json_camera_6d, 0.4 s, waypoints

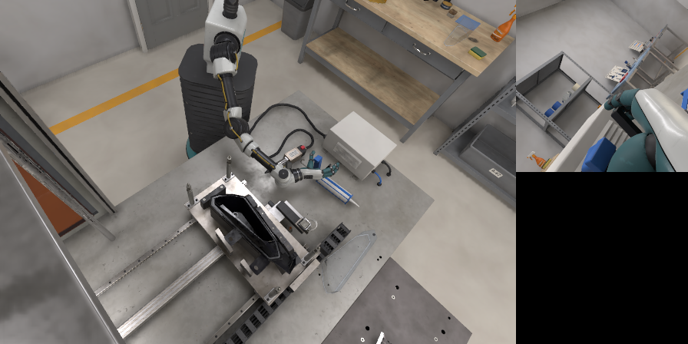R 313 -62 1292, 62 -70 35, 77 48 -42, 96, tips 15 -17 120, 21 110 121, 4 111 123, -13 111 119, -28 109 99. Base. Camera 1182, 11 -50 -86
{"arm": {"position": [0.313, -0.062, 1.292], "rotation": [-0.124, -0.530, -0.839, 0.775, 0.477, -0.416], "gripper": 0.096, "thumb": [0.015, -0.017, 0.120], "index": [0.021, 0.110, 0.121], "middle": [0.004, 0.111, 0.123], "ring": [-0.013, 0.111, 0.119], "little": [-0.028, 0.109, 0.099]}, "base": [0.000, 0.000, 0.000]}

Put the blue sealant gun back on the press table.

{"arm": {"position": [0.300, -0.053, 1.285], "rotation": [0.132, -0.641, -0.756, 0.779, 0.539, -0.321], "gripper": 0.096, "thumb": [0.015, -0.017, 0.120], "index": [0.021, 0.110, 0.121], "middle": [0.004, 0.111, 0.123], "ring": [-0.013, 0.112, 0.119], "little": [-0.028, 0.109, 0.099]}, "base": [0.000, 0.000, 0.000]}
